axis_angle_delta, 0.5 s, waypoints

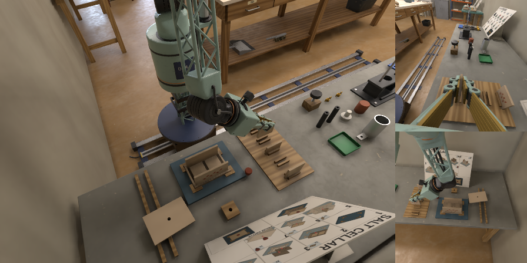R 750 94 926, 1 75 -66, 100 -2 0, 7. Camera 1120 -336 1575, -57 21 -79, 43 90 -7

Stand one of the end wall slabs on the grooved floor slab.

position: 0.4 -7.3 2.0; rotation: 0.00 0.00 -1.00 31.1; gripper: 0.0
